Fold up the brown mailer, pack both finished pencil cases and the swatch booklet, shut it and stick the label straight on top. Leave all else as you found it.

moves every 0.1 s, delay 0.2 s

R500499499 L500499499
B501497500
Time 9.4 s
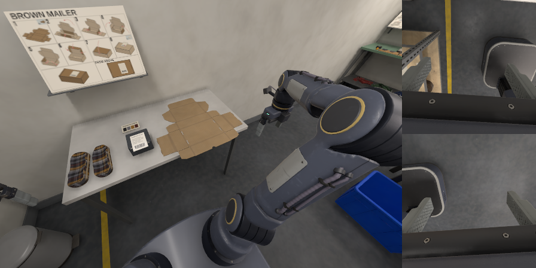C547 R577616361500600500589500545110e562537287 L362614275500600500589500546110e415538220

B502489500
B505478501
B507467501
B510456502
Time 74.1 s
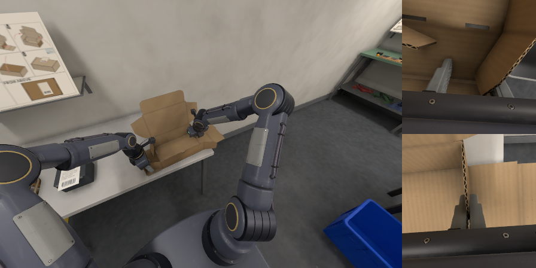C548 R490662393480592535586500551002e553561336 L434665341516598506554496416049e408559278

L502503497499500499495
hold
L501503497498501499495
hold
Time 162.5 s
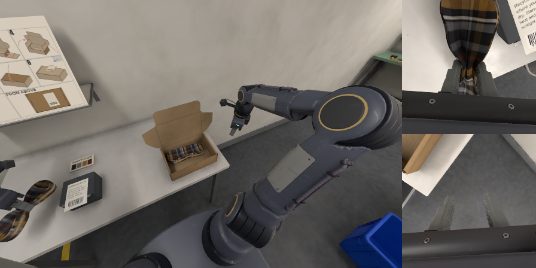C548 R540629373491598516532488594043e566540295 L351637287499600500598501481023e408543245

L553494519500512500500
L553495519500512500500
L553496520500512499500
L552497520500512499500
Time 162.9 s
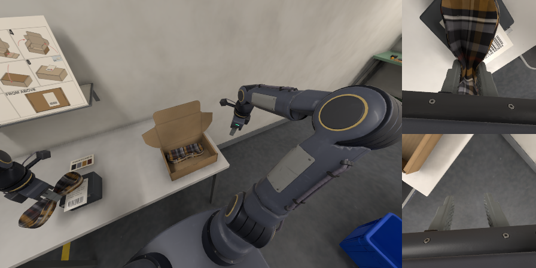C548 R540629373491598516532488594043e566540295 L370635294499600500594501466023e414539241

L553498521500512499500
L554498522500512500500
L553499522500512500500
L552499521500511500500
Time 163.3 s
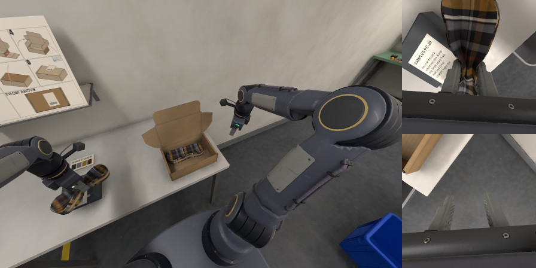C548 R540629373491598516532488594043e566540295 L395634304500600500586500449023e419537240

L552500522500511499500
L552500522500510499500
L552500522500510499500
L551500522500510500500e518500522
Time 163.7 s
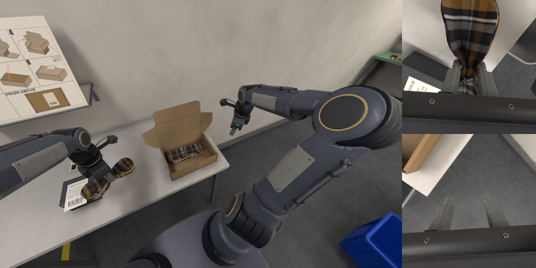C548 R540629373491598516532488594043e566540295 L416634314500600500577500436023e423537246

L552500523500510500500
L552501522501510500500
L551501522501509499500
L551501522500509499500
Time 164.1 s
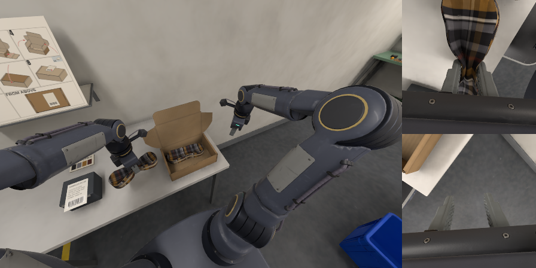C548 R540629373491598516532488594043e566540295 L437634323499600500567500426023e431538255

L552502523500509500500
L551503523501509500500
L552503523501508500500
L550504523500507499500
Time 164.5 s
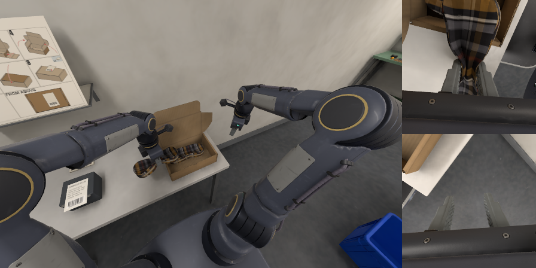C548 R540629373491598516532488594043e566540295 L456635332499600500558500418023e437540264

L551504524500507499500
L547505522501507500500
L539504518501505500500e527516518
L529503513501504499500
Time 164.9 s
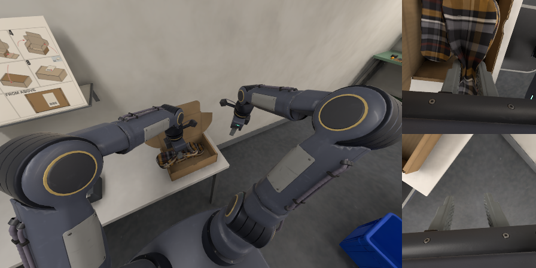C548 R540629373491598516532488594043e566540295 L479637343500600500548500412023e450548278

L514501506
L504500501
L500499499500500500500
hold
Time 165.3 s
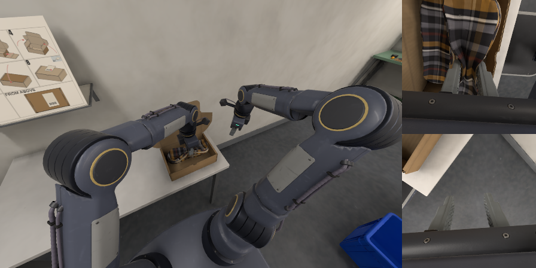C548 R540629373491598516532488594043e566540295 L487638347500600500545500411023e456551281

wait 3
L499499499
L498499499
hold
hold
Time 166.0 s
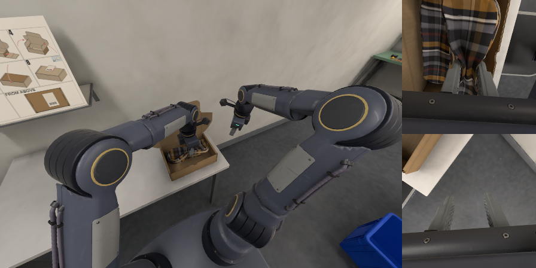C548 R540629373491598516532488594043e566540295 L487638347500600500545500411023e456551281

hold
L500512498
L499525498
L499534498
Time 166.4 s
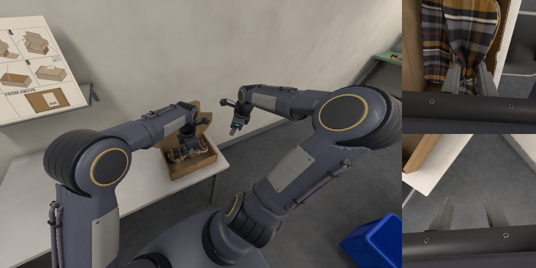C548 R540629373491598516532488594043e566540295 L487638347500600500545500411023e456551282

L499536499
L500536499
L500534499
L500526499
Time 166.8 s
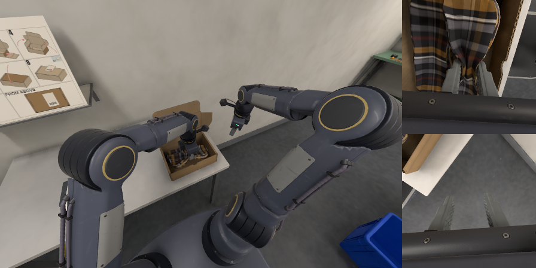C548 R540629373491598516532488594043e566540295 L487653347500600500545500411023e457556286

L499519499501500500535
L499510499
hold
hold
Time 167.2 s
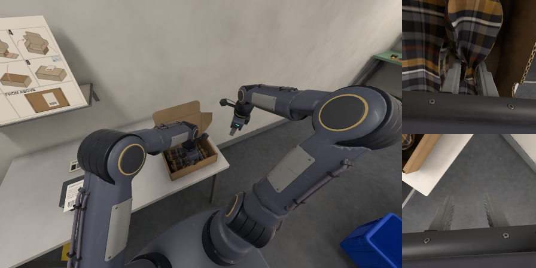C548 R540629373491598516532488594043e566540295 L487663347500600500545500411023e458559289

hold
hold
hold
hold
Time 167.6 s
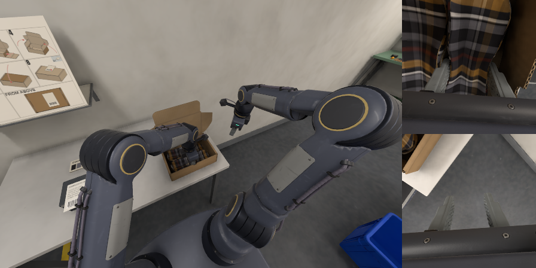C548 R540629373491598516532488594043e566540295 L487663347500600500545500411058e458559289

L500489499
L500477499
L499464498
L496458497
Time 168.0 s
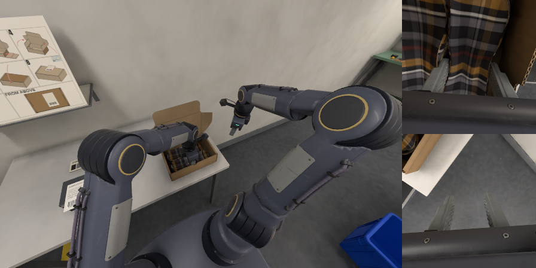C548 R540629373491598516532488594043e566540295 L487659347500600500545500411058e458558288

L493461495
L488466493500500500506
L477475488500500501500
L464480483501500502510
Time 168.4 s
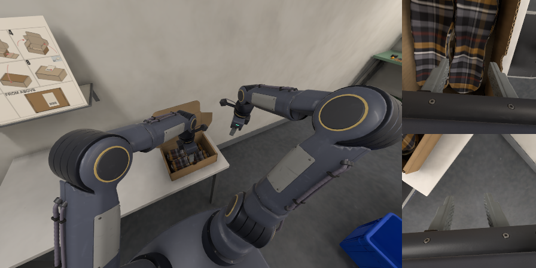C548 R540629373491598516532488594043e566540295 L484644346500600500545500411058e454551281

L454485478501500503500e480480474
L451488477501499504503e479482472
L450490476501499504500e478484473
L449492476501500504503
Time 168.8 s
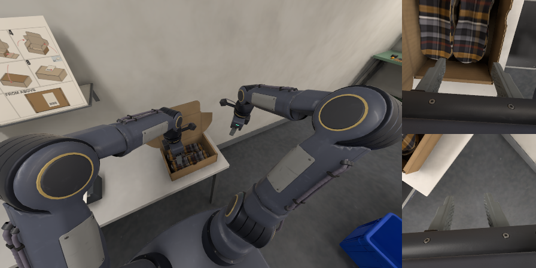C548 R540629373491598516532488594043e566540295 L467637338496600502545504411071e445543271

L447493476502500504500
L447495476502500504504
L448496477501500504500
L447497477500500504500
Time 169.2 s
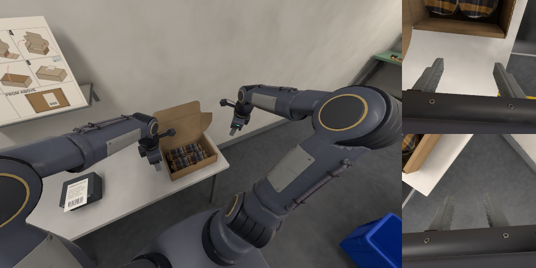C548 R540629373491598516532488594043e566540295 L446635328491599505545508411078e435538259

L448498478500500503500
L446498480499499503500
L446499487
L444500495497500502503
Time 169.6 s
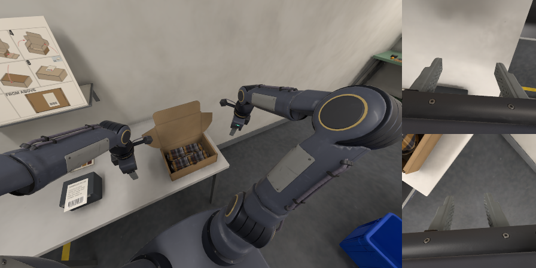C548 R540629373491598516532488594043e566540295 L425634320487599505545510411078e427536249

L444501503497500502500
L446502508496500501500
L447502512497500501500
L446502515497500501500e489514527
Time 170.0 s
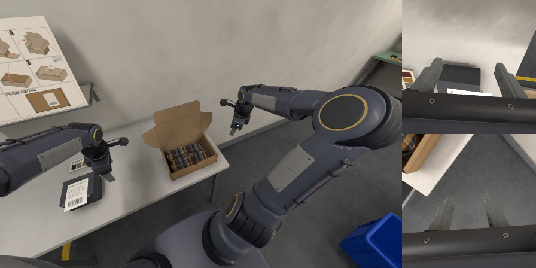C548 R540629373491598516532488594043e566540295 L402634320485599500545507411078e422539252

L448503515497499500500
L448503516497499500500
L447505515497500500500
L448506513497500501500
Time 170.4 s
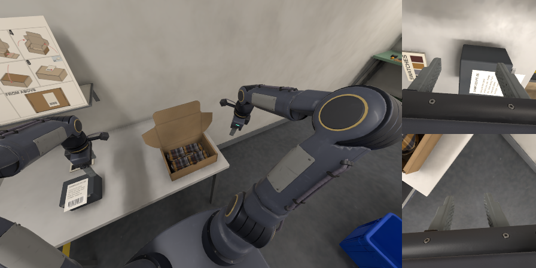C548 R540629373491598516532488594043e566540295 L379635326485599495545502411081e416546263

L453510507
L460514502500500501504
L468524499
L474533498500500500506
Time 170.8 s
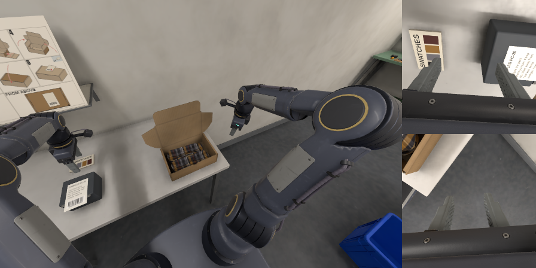C548 R540629373491598516532488594043e566540295 L360640330485598492545500411081e407555272

L481534497
L486529496
L494516497
hold
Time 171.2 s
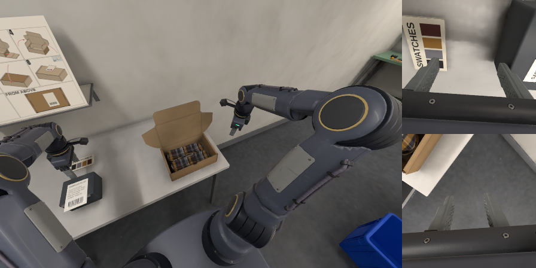C548 R541629373491598516532488594043e566540295 L351653329485599492545499411087e401563276

hold
hold
hold
hold
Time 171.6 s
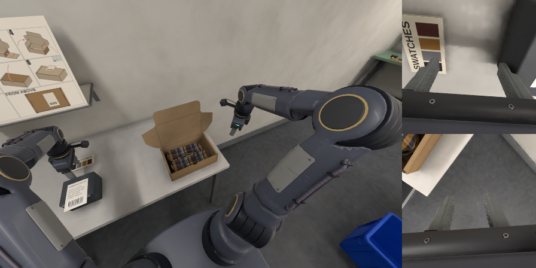C548 R540629373491598516532488594043e566540295 L351655329485598492545500411087e401563276

hold
L501500500
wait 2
L500499499
hold
L498500503
L494504510
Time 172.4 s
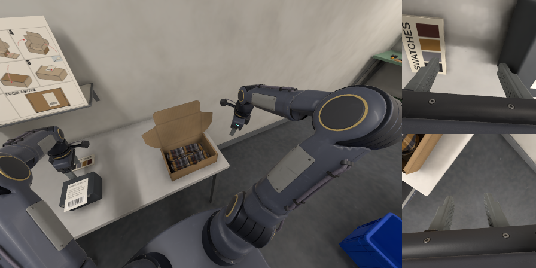C548 R540629373491598516532488594043e566540295 L351655329485598492545500411087e401563276

L490507517
L488510521
L489509521
L490508519
